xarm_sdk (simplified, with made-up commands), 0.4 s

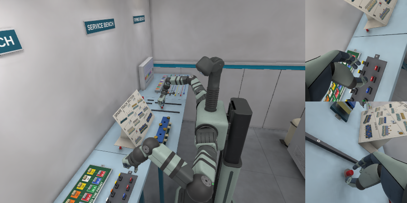R 452 -465 29, 0 0 -100, 43 90 0, 14, tips 13 20 104, 13 58 105, 5 36 62, -8 34 55. L 427 374 153, 0 -1 -100, -90 43 0, 32, tips 13 -17 104, 20 -62 105, 5 -62 105, -8 -34 55. Base. Camera 143 886 842, 25 -84 -48, -97 -25 -6
right.set_servo_cartesian([451.5, -465.2, 29.4, 179.9, -0.1, 154.4])
right.set_gripper_position(152)
right.move_thumb(12.8, 20.3, 104.0)
right.move_index(12.7, 58.2, 105.0)
right.move_middle(5.2, 36.5, 62.4)
right.move_ring(-8.4, 33.8, 55.4)
left.set_servo_cartesian([426.8, 374.1, 152.9, -180.0, -0.5, -115.6])
left.set_gripper_position(340)
left.move_thumb(12.7, -16.9, 104.4)
left.move_index(20.1, -61.7, 105.3)
left.move_middle(5.3, -61.8, 105.5)
left.move_ring(-8.2, -34.2, 55.2)
base.move(0.0, 0.0, 0.0)

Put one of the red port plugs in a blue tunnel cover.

right.set_servo_cartesian([451.2, -464.9, 21.7, 179.8, 0.0, 154.4])
right.set_gripper_position(131)
right.move_thumb(12.8, 22.3, 104.1)
right.move_index(12.7, 56.2, 105.0)
right.move_middle(5.1, 35.8, 62.1)
right.move_ring(-9.1, 33.8, 55.4)
left.set_servo_cartesian([426.8, 374.0, 152.9, -180.0, -0.5, -115.6])
left.set_gripper_position(338)
left.move_thumb(13.4, -17.0, 103.9)
left.move_index(20.1, -62.3, 105.1)
left.move_middle(5.4, -62.0, 105.4)
left.move_ring(-8.2, -34.1, 54.7)
